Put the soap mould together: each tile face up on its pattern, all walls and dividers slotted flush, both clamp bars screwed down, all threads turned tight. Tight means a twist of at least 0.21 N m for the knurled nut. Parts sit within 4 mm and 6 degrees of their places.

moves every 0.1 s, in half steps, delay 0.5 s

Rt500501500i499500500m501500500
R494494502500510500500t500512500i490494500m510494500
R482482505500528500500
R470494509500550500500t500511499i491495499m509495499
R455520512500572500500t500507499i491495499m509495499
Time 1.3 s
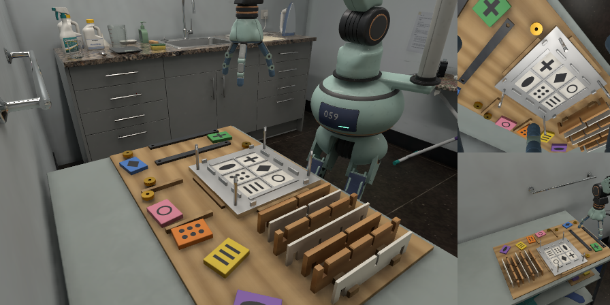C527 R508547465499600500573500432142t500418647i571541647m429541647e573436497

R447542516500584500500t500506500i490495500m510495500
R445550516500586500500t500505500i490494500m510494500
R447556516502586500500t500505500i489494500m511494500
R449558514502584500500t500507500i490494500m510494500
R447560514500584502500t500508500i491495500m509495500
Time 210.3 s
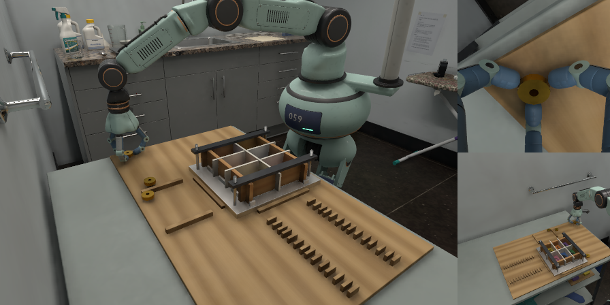C527 R417606450500600500589500454031t500477633i520512633m479512633e490506478

Rt500505496i490494493m509494494
R500490500m509495494
R504474498500498502500i492496495m509496495
R516458493500492500500
R533448485500484500500
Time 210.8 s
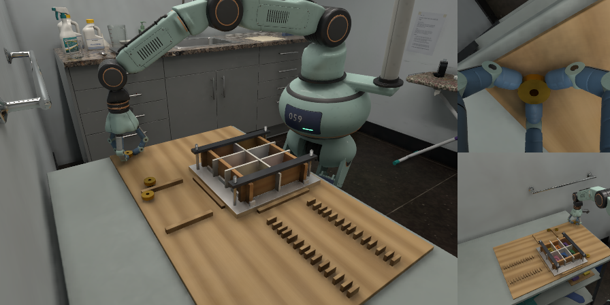C527 R417606450500600500589500454026t500478633i518510633m482510633e490506478

R551446476500476500500
R567450471500470500500
R576452467500468498500
R578458465500466498500
R576464467500464498500
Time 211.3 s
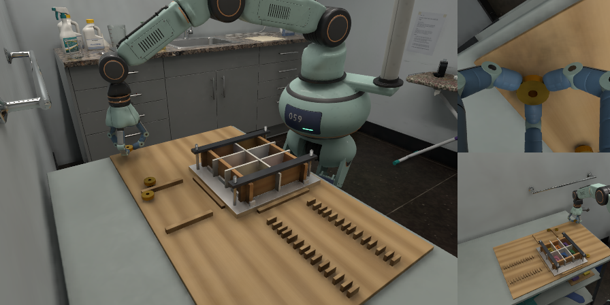C527 R419600449499600500591501457024t500479632i516509632m483509632e492500478

R574468467500464498500
R574472467500464498500
R573476469500466498500
R572478467500466500500
R572480467500464500500
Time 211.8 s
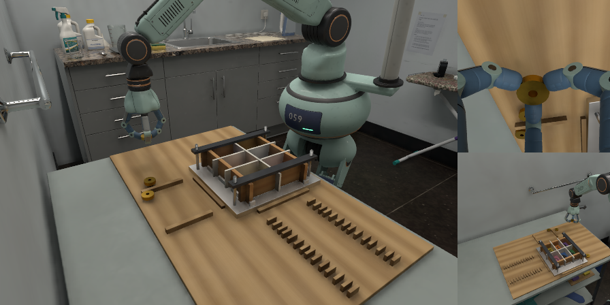C527 R438587441499600500599501486024t500479632i516509632m483510632e502478474

R569486469500464498500
R563492473500468498500
R553498476500474498500
R541508482500480498500
R525512489500486500500
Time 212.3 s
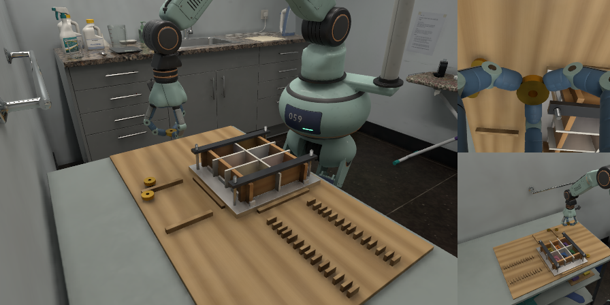C527 R458580431499600500598501519024t500479632i516509632m483510632e514465470

R510506496
R502500498
hold
hold
R500510502
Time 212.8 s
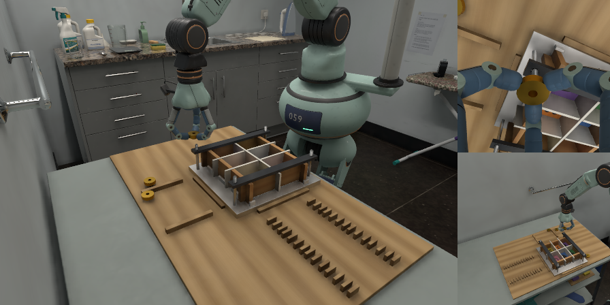C527 R473580425500600500590500544024t500479632i516509632m483510632e522459467

R500518504
R500518502
R500512500
R500508500
R500508500
hold
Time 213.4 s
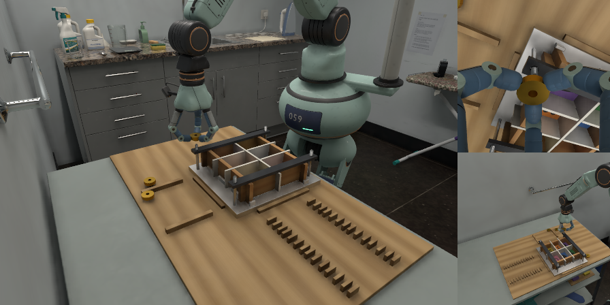C527 R474581425499600500589500545024t500479632i516509632m483510632e522459466

hold
hold
R500506500500506500500
R500514500500518500500
R500510500500552500500
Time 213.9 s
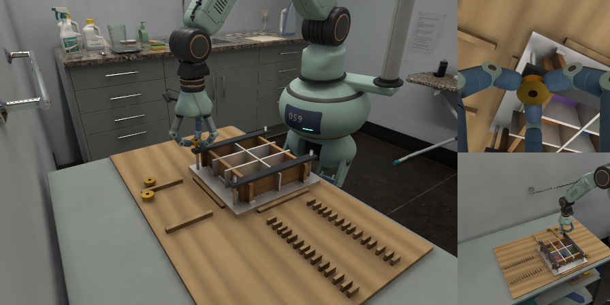C527 R474585425500600500589500545024t500479632i516509632m483510632e521461465

R500504500500588500500
R500502498500606500500
R500502498500610500500m508494495
R500502498500610500500
R500502498500608500500
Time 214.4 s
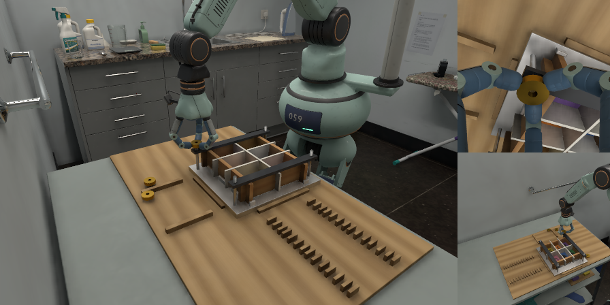C527 R474586425500600500592500539024t500479632i516509632m483510632e521462465

R500502498500608500500
R500502498500610500500i491498496
R498502498500608500500
R498502500500612500500
R498502500500612500500
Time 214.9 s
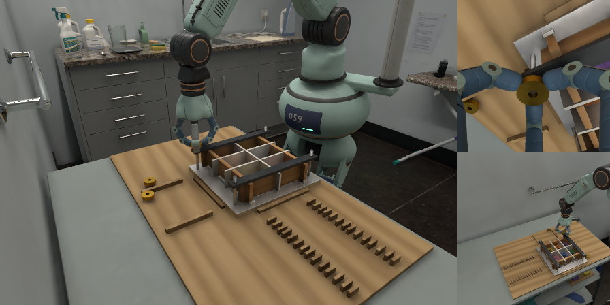C527 R474586425500600500586500448023t500479631i517508632m483510632e521462465

R498502498500610500500
R498502500500610500500
R498502500500608500500
R498502500500610500500
R498502500500608500500
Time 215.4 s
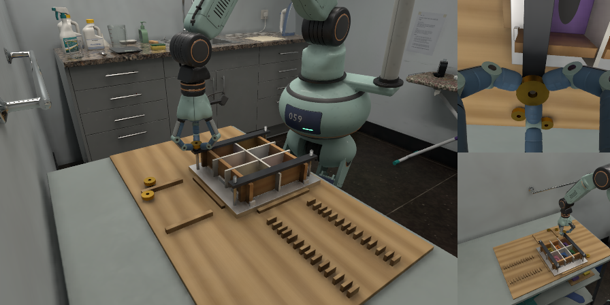C527 R474587425499600500500500400023t500479631i517508632m483510632e521462465

R498502500500608500500
R498502500500610500500
R500502502500612500500
R500502502500610500500i492499497
R500502500500610500500
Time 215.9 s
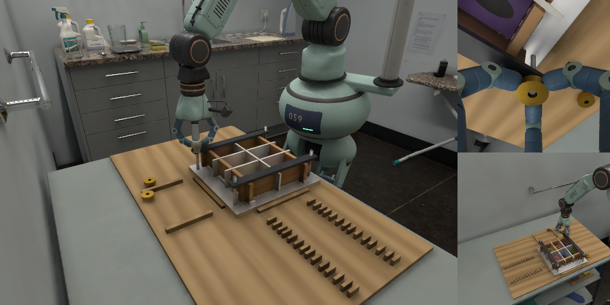C527 R473587424499600500414499449023t500479631i517508632m483509632e521463465

R500502500500608500500
R500502502500610500500
R500502502500610500500
R500502500500610500500
R500502500500610500500
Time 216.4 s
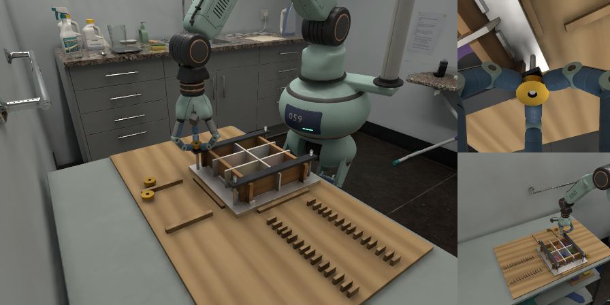C527 R473587425500600500413500549023t500479631i517508632m483509632e520463465

R500502500500610500500
R500502500500600500500
R500502500502562500500
hold
hold
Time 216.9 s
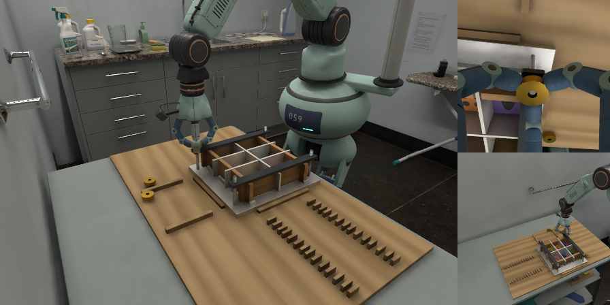C527 R473587425500600500496500600023t500479631i516509632m483509632e520463465

hold
R500502500500496500500t500502499i496499498m504497497
R500502500500486500500t500501500i499500500m501500500
R500502500500448500500t500498500i502501500m498501500
R500502498500410500500t500496500i504502500m497502500
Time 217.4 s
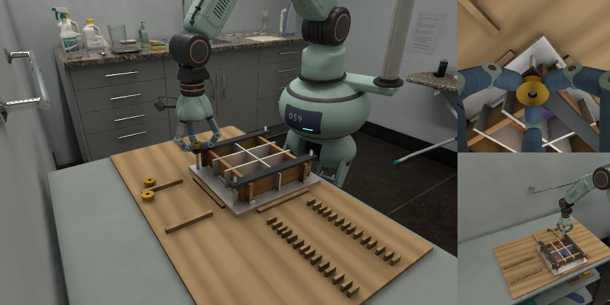C527 R473587425500600500561500579023t500479631i516509632m483509632e520463465

R500504498500390500500t500495500i504502500m497502500
R498502500498388500500t500497500
R500500500500390500500t500499500i503502500m498501500
R500498500500388500500m499501500
R500500498500390498500m499501500
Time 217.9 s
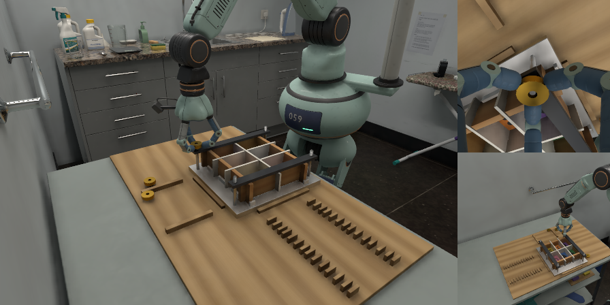C527 R473587425500600500539500592027t500477632i517510632m481510632e520463465

R500500498500392498500t500500501
R500500500500390500500
R500500500500390500500
R500500500500388500500
R500500500500388500500
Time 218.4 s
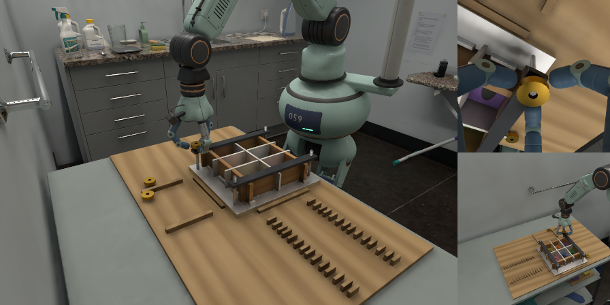C527 R473587425499600500439500579035t500474632i522512632m478512632e521463464

R500500500500390500500
R502500500500390498500
R502500500500390498500m500501501
R500500500500390500500
R500500500500392500500
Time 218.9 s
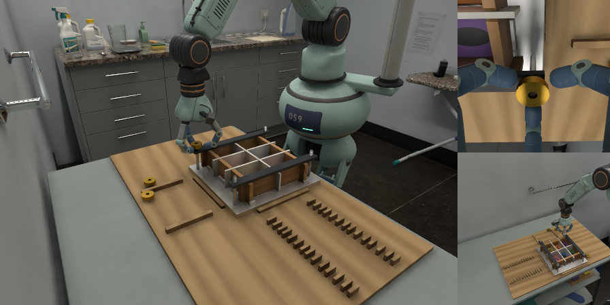C527 R473587425499600500401499487036t500474633i522513632m477513632e520463464

R500500500500388500500
R500500500500388500500
R500500500500390500500
R500500500500390500500
R500500500500390500500
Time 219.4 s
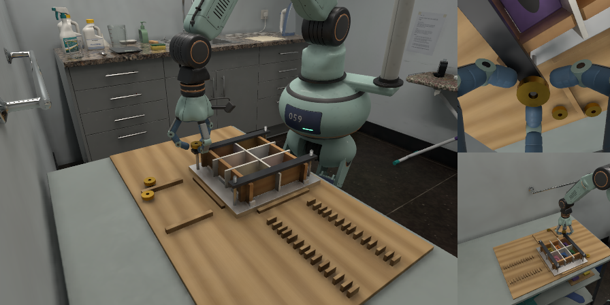C527 R474587425500600500460500408036t500474633i522513632m477513633e520463464

R500500500500390500500
R500500500500392500500
R500500500500392500500
R500500500500388500500
R500500500500388500500
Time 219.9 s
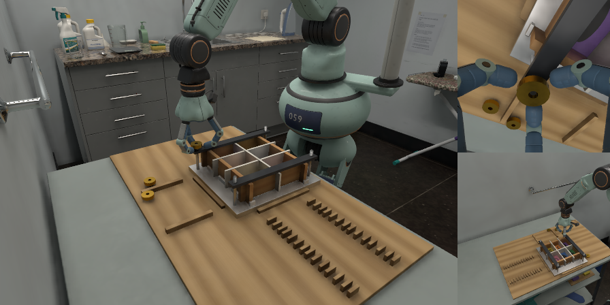C527 R474587425500600500561500420036t500474633i522513632m477514633e521463465

R500500500500398500500
R500500500500438500500
R500500500500478500500
Ri501501501
hold
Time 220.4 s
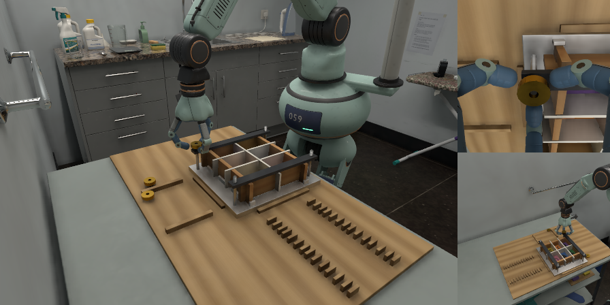C527 R474587425500600500599500512036t500474633i522513632m477514633e520463465

R500500500500502500500t500505500i496498501m505497500
R500500500500504500500
R500500500500506500500i495497500
R500500500500508500500t500503500i495497499m505497499
R500500500500512500500t500503500i495497500m505497500
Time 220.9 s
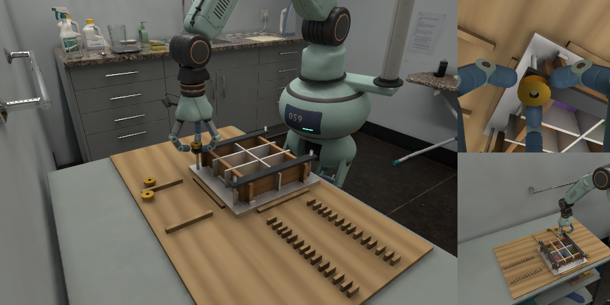C527 R474587425500600500587500549037t500474633i523513632m477514633e520463464

R500500500500524500500t500500499i497499498m502498498
R500500500500540500500t500502497i494497496m505497496
R500502500500568500500t500505496i491495493m508495493
R498500500500594500500
R498500500500604500500m508495495
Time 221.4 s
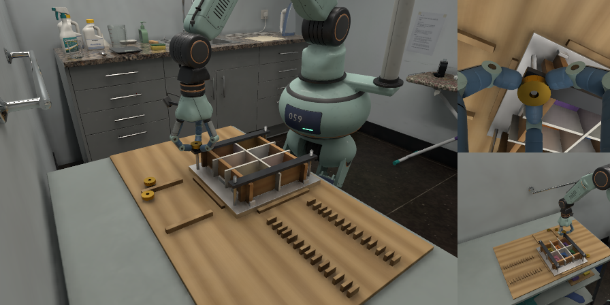C527 R474587425500600500590500544026t500479633i518510633m482511633e520463464

R500498500500604500500i491496495
R500498500500608500500
R500500502500606500500
R500498502500608500500
R500498500500606500500
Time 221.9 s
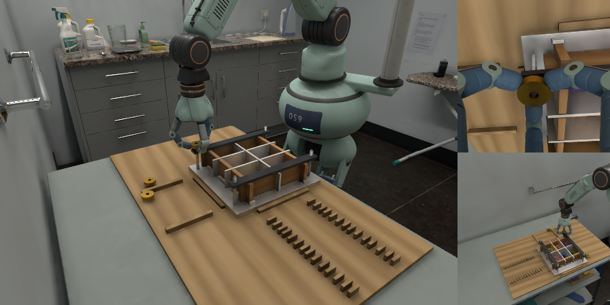C527 R474587425500600500599500485024t500480632i518509632m483510632e520463464

R500500500500606500500
R500498500500608500500
R500498500500608500500
R502500500500606500500
R502500500500606500500
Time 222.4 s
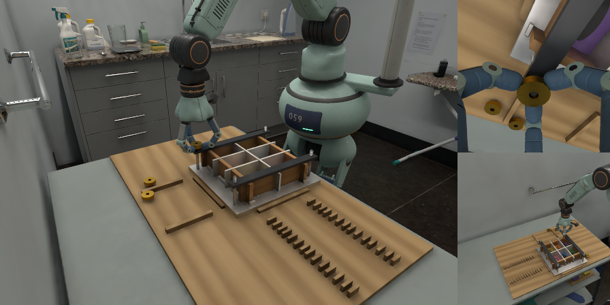C527 R473587425500600500541500409024t500480632i517509632m483510632e520463465

R500498500500608500500
R500498500500608500500
R502500500500608500500
R502500500500606500500
R500498498500606500500
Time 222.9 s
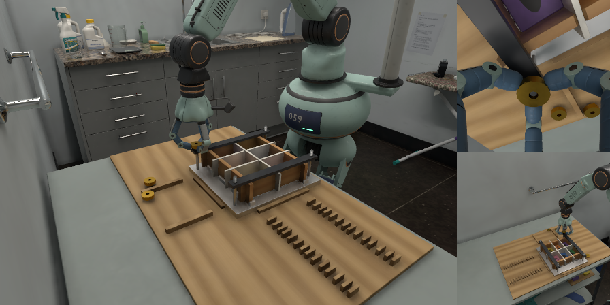C527 R473587425500600500444500417024t500479632i517509632m483509632e520463464

R500498498500606500500
R500500498500608502500
R500500498500608502500
R500498498500608500500
R500498498500608500500
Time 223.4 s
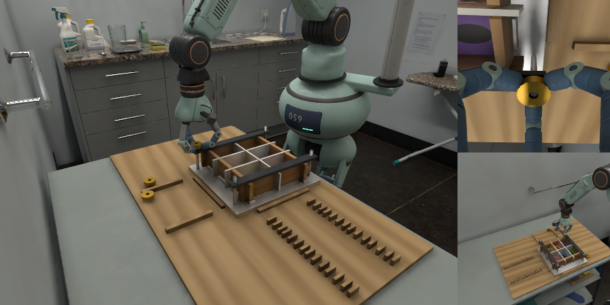C527 R473587425500600500400500503024t500479632i517509632m483509632e520463464

R500500498500608500500
R500500498500608500500
R498498500500606500500
R498498500500606500500
R500500498502598500500
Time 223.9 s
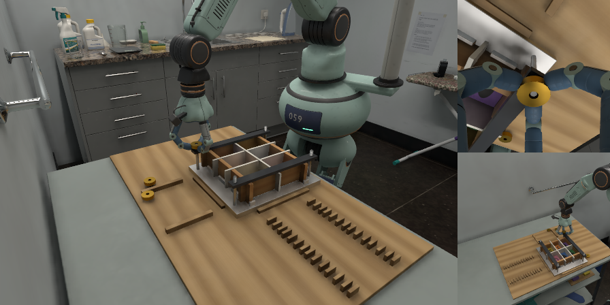C527 R474587425500600500450500587024t500480632i517509632m483509632e520463464

R500500498502562500500
hold
hold
R498498500500500500500
Rt500503498i494496496m506496496
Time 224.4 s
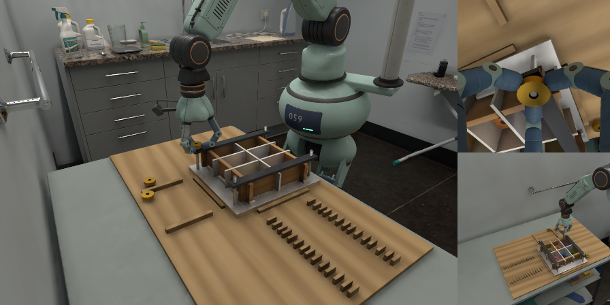C527 R474587425500600500547500589024t500480632i517509632m483509632e520463465

R498500500500496500500t500501499i498499499m502499499
R500500500500486500500t500499500i501501500m499500500
R500498500500450500500t500497500i503502500m498502500
R500500500500410500500t500495501i504502500m496503500
R500500500500392500500i505502500m496504500
R500500500500390500500i504502500m496502500
